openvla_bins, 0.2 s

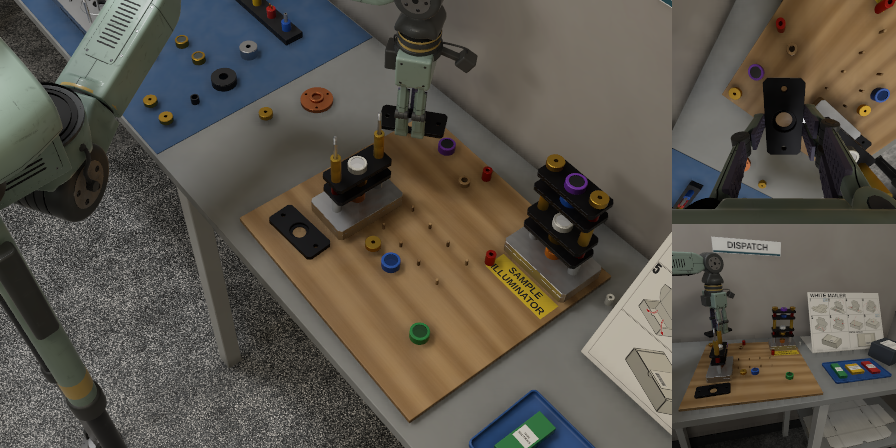R 122 -174 1345, 2 60 80, -24 78 -58, 47. Base. Camera 1909, -1 -60 -80

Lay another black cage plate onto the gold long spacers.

124 116 106 127 112 107 80 128 128 128
